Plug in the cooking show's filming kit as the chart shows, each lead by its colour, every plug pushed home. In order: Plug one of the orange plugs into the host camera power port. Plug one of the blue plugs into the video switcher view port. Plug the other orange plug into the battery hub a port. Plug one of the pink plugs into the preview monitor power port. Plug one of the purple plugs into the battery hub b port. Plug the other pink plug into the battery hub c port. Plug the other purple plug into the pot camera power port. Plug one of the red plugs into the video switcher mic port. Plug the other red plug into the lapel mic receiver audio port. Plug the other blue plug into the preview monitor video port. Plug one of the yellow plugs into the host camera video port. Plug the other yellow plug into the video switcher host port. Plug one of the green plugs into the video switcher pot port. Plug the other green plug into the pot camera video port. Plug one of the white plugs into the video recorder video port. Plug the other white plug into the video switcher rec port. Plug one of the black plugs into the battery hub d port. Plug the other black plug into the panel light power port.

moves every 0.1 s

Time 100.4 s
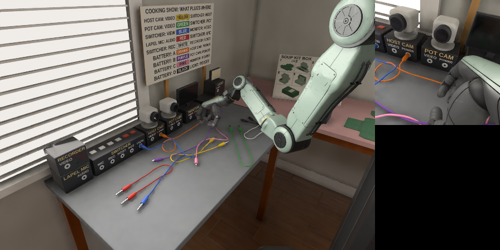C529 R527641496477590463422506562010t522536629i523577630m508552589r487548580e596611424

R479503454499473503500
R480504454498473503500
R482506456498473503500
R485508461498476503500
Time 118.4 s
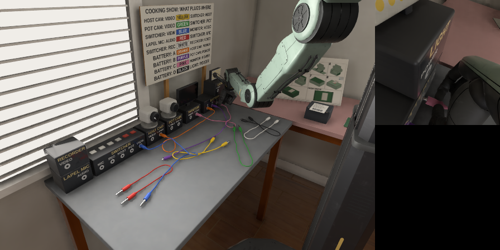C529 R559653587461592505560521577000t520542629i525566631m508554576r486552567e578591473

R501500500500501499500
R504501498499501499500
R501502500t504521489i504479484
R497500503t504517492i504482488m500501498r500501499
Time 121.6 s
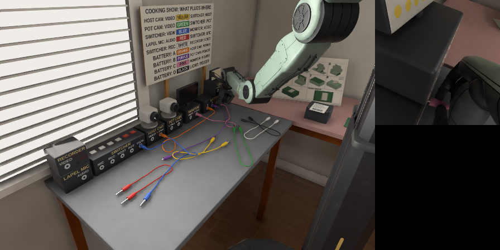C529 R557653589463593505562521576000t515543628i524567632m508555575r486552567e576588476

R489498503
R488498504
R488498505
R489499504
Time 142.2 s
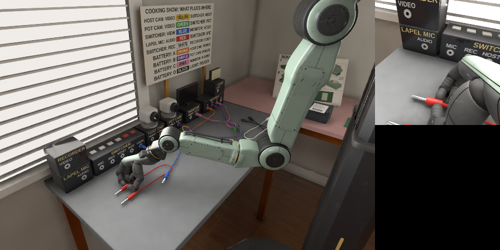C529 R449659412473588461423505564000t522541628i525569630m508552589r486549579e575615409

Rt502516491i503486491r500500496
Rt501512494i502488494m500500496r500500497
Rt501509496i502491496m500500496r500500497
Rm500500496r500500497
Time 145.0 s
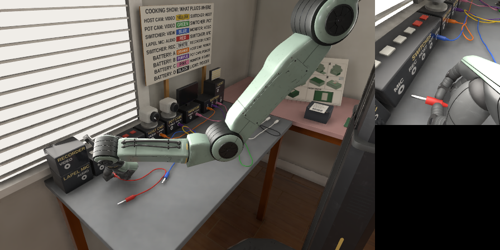C529 R436653421454588513560520577000t522543628i525568631m508554576r486552568e532598399

R495503504t503520489i504480487m500500499
R499500501500501500500t502516492i502483490r500501499
Rt502512494i502487492m500501498r500501498
Rt502510496i502489494
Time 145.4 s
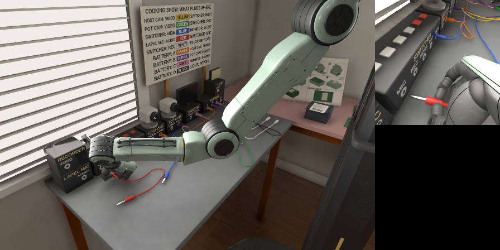C529 R435654422454588514563521575000t522543629i526568631m508554575r486552567e529597399

hold
Rm500499501r500499501
hold
R500500500
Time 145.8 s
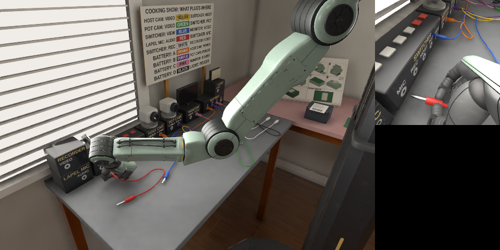C529 R435654422454588514563521575000t523542629i525568631m508554575r486552567e529597399

R497499502500501500500
R494498504500503500500
R493498505
R493499505
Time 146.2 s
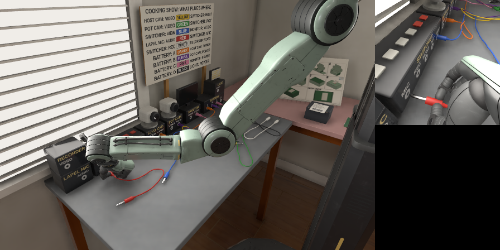C529 R432653424455588515565520574000t523542629i525568631m508554575r486552567e526594400

R495499504
R496499504
R496499504
R495500503
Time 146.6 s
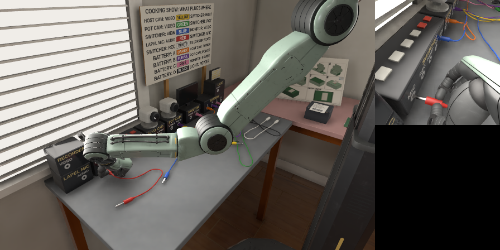C529 R430653426455588515565520574000t523542629i525568631m508554575r486552567e524593400

R497500502
Rt501511494i502488493
Rt501511495i502489493
Rt501510495
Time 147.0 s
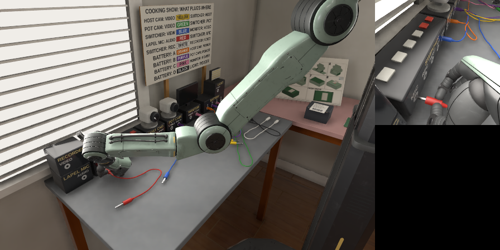C529 R430653426455588515565521574000t523542629i525568631m508554575r486552567e524592400

Rt501511495i502488493
Rt501514493i502486491
Rt502517491i503483489
R498499501500500500500t502519489i503481487
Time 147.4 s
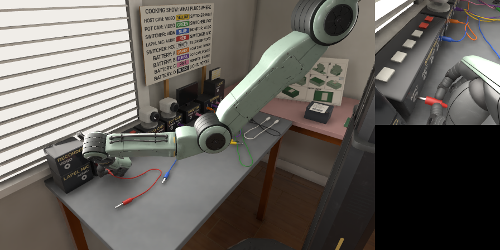C529 R430653426455588515565521573000t523542629i525568631m508554575r486552567e524592400

R496499503t502519490i503482488
R495500505t502514493i503485491m500501499r500501499
R494499505t502512494i503487492
R493499504t502514493i502485490
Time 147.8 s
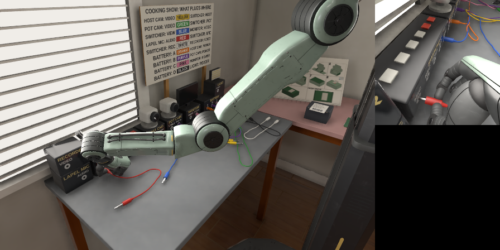C529 R428653428455588515565520573000t523543629i527568631m508555574r486552566e522591401

R493498504t502517491i501483488m500500501r500500501
R493499505t503519490i502481487m500499501
R492500506t504521488i504479485
R492499507t505522488i505478485
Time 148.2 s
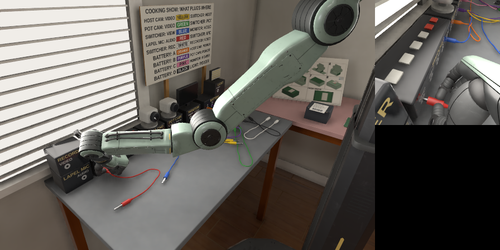C529 R426653429455588515565520573000t521543628i525568631m508554575r486552567e520589401

R491499507
R491498507
R492498506
hold
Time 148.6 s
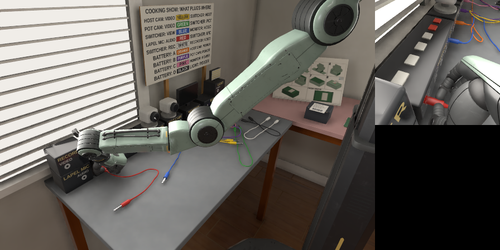C529 R425653430455588515565520573000t521543628i524568631m508554575r486552567e518587402

hold
R495499504
R497499503
R497499502
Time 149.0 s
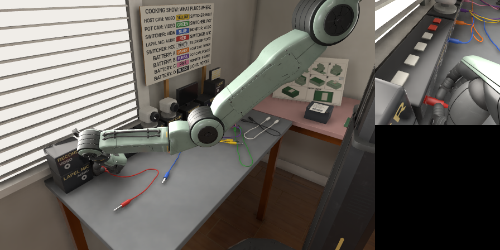C529 R425653430455588515565520573000t521543628i524568631m508554575r486552567e518588402

hold
R497499503
hold
Rt504517491i504483490
R498500502t501506497i501494497
R499500501t500499500i500501500
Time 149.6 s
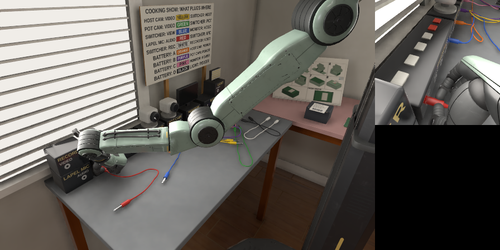C529 R425653430455588516565520573000t520543628i524569631m508554575r486552567e518588402

R499500500
R499501500t500499500i500501500
R500501500t500499500i500501500
R500499500t500497500i499503500
R501493499t501492500i499508499m500499504r500498503
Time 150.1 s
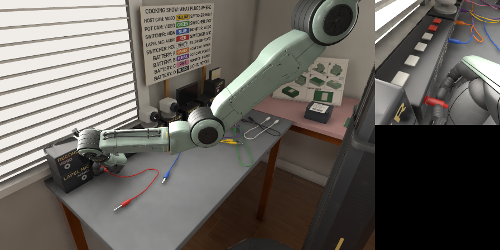C529 R425652430455588515565520573004t520540628i524572631m508554575r486552567e519588402

R503486498500498500500i499508499m500498508r500499506
R506481496501492500500t502496500i500504499m500499510r500499506
R510479493502487499500t501500500m500499508r500499507
R517484489503483499500i500499500m500500506r500499505
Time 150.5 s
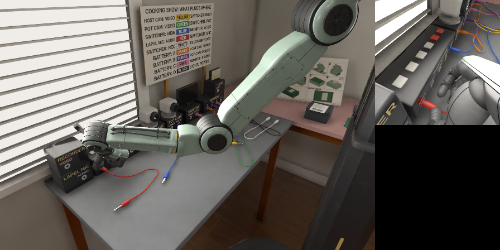C529 R428644427454588510553519582011t522535628i524578630m508552586r486550575e525594401

R520490487503479499500r500498505
R523495485503476498500
R526499484504473499500m500501501r500499502
R528502484504472500500
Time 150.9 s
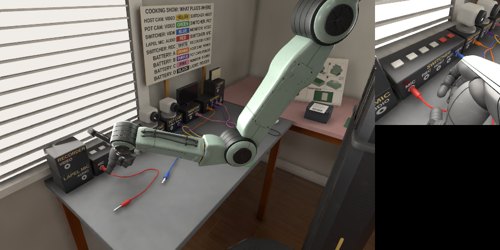C529 R439642420454589497519513597010t522535628i523577630m508552589r486549579e544605402

R529502484504472500500
R529502484504471501500
R528502484504471501500
R528502483504472502500
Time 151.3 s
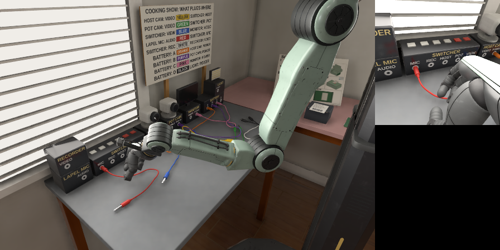C529 R452643412458589483475507597011t522535628i523577630m508553589r486549579e567613404

R528503483504472503500
R526504484503473503500
R521505484502476503500
R513507486501481502500
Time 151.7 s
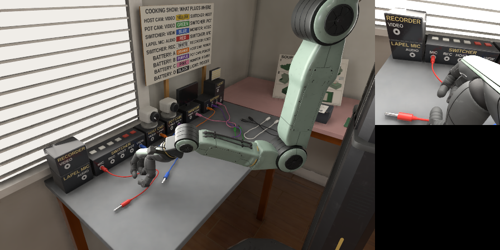C529 R463645404464589472440501580011t522535628i523577630m508553589r486549579e587616407

R505508490501486501500
R500507493500492501500
hold
hold
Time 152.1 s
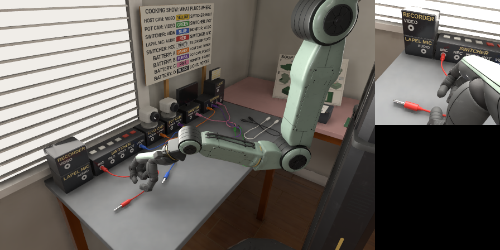C529 R463647402466589469432500573011t522535628i523577630m508553589r486549579e590616408

hold
R493504495500498500500
R485510489500497500500
R480516485499496500500
